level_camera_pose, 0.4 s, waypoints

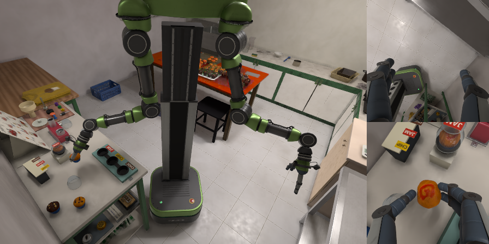R -599 906 753, -52 85 2, 5 0 100, 44, tips 0 -33 146, 12 28 146, -12 30 147. L 636 854 601, 2 100 -3, -21 -2 -98, 126, tips 0 75 145, 12 -74 147, -12 -74 147. Base. Camera 1022, 3 63 78, 100 -5 0
R350726438448585502505500600044t500500500i500500500m500500500 L659714400502600497479498402126t500500500i500500500m500500500 B500500500

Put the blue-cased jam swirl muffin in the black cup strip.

R371727460451585519537500593041t500502499i500499500m500499500
